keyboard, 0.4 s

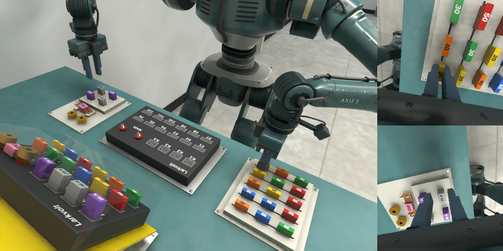R -298 378 746, 0 100 0, 54 0 84, 28. L 219 428 411, -1 100 0, -54 0 -84, 8. Base. Camera 1265, 4 61 79, 100 -7 0

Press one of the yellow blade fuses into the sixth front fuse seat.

L> a9 r50 w6 x8
